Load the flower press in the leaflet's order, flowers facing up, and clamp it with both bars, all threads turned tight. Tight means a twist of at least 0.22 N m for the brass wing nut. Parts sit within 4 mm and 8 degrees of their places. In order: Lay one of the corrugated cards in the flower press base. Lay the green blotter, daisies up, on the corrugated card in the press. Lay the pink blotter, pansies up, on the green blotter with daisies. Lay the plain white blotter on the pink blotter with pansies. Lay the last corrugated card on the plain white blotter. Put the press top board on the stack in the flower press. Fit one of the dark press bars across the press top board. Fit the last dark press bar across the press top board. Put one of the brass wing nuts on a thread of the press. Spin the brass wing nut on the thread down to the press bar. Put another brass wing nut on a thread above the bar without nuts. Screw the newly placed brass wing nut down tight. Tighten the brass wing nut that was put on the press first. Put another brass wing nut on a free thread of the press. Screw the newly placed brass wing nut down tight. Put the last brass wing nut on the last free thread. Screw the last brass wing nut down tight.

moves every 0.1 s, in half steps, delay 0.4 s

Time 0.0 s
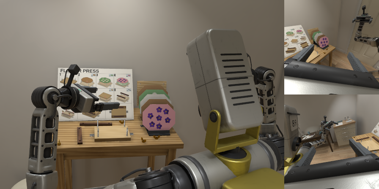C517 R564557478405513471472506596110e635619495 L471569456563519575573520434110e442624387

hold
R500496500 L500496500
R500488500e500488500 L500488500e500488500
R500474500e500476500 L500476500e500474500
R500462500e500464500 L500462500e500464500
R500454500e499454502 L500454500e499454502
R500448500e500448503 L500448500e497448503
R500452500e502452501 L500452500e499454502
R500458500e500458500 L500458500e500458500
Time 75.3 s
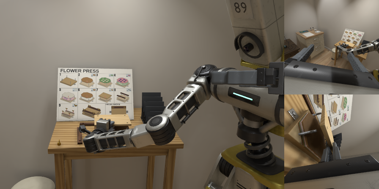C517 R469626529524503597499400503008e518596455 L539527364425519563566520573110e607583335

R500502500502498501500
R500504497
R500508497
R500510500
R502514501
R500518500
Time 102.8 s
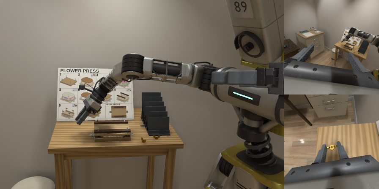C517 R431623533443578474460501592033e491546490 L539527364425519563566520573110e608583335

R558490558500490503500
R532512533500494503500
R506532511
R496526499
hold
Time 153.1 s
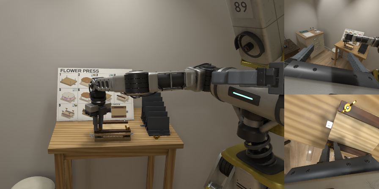C517 R452632525500600500572500569014e496558470 L539527364425519563566520573110e608583335

R500500500
hold
hold
R500484500
R500466500
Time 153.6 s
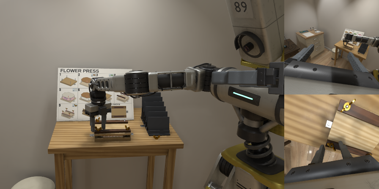C517 R453632525500600500574500568046e496558470 L539527364425519563566520573110e608583335

R500458500
R500460500
R501476498
hold
R500500500
hold
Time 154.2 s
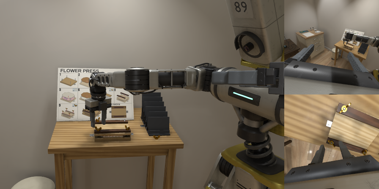C517 R453624525500600500574500568046e496554469 L539527364425519563566520573110e608583335

hold
R500490500e500484500 L500490500e502490501
R500474500e500466500 L500474500e502474501
R500458500e500454500 L500458500e500458500
R500450500e500452500 L500450500e498452499
R500446500e501450498 L500446500e497448497
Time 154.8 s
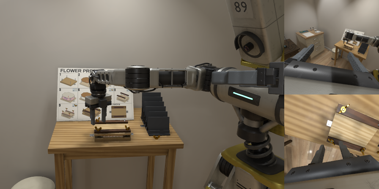C517 R453622525500600500574500568046e496553469 L539526364425519563566519573110e608582335

R500452500e501454498 L500452500e498452499
R500460500e500458500 L500460500e502460501
R500474500e499468502 L500474500e505472504
hold
hold
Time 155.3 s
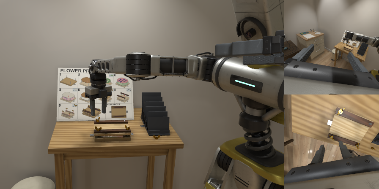C517 R453609525500600500574500568046e496540469 L539513364425519563566520573110e607569335

R500500500
L500496500
hold
R504502501500502500500
R523506504497506500500
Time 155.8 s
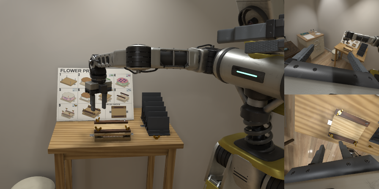C517 R453606525500600500574500568046e496536469 L539510364425519563566520573110e608566335

R544514507494510500500
R567520510493516499500
R585526515493520499500
R595526516492522501500
R599526514494524500500
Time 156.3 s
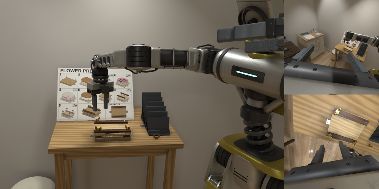C517 R457607526500600498576502565046e496536469 L539510364425519563566520573110e608566335

R600526515496524502500
R602526514497524500500
R602528514500524500500
R599530514503522500500
R596536517504518498500
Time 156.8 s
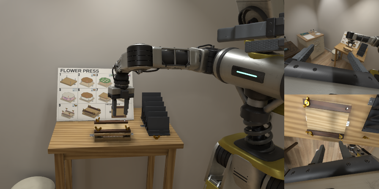C517 R482614529498600492588506547046e497535467 L539510364425519563566520573110e608566335

R591542517504516495500
R582544521507514495500
R571538522508510497500
R558530521508508497500
R542520518505506497500
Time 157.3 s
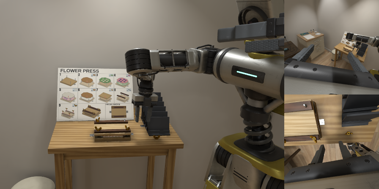C517 R508623533497600494595505530046e495542471 L539510364425519563566520573110e608566335

R521510510
R506504502
hold
hold
hold
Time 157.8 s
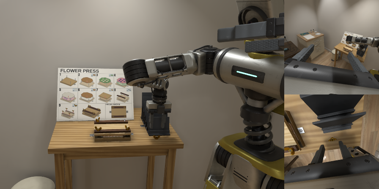C517 R522630538499600500597501524046e494551476 L539510364425519563566520573110e608566335

R498506499501500498500
R498510499
R500512500
R500512500500502500500
R501512498
R500512497
R500510500
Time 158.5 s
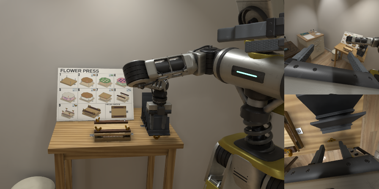C517 R522632538500600500597500524046e495552475 L539510364425519563566520573110e608566335

R500510500
R500512500
R500512500
R500512500
R500512500
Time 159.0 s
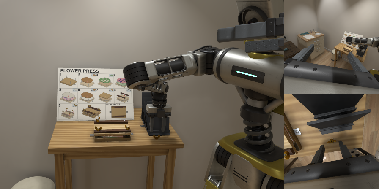C517 R522635537500600500597500523046e495554476 L539510364425519563566520573110e608566335

R500512500
R500510500
R500510500e498500506
R500512500
R500512500
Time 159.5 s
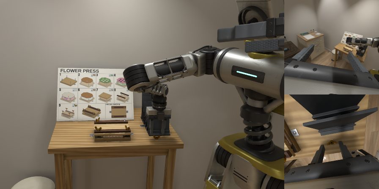C517 R522638537500600500597500523046e495556476 L539510364425519563566520573110e608566335

R500512500
R500512500
R500512500
R500510500
hold
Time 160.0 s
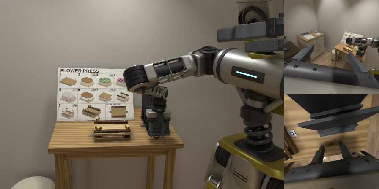C517 R522641537500600500597500523046e495557477 L539510364425519563566520573110e608566335

hold
hold
R500500500500500500460
R500500500500500500460
R500500500500500500490
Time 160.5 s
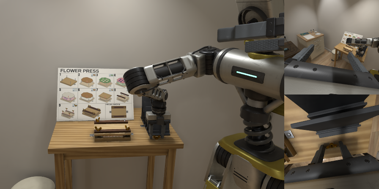C517 R522644537500600500597500523046e495558477 L539510364425519563566520573110e608566335

R500500500500500500490
R500500500500500500490
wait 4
R500478500
R498456499
R493438496498498499500
R484432494496496499500
R458438482490488502500
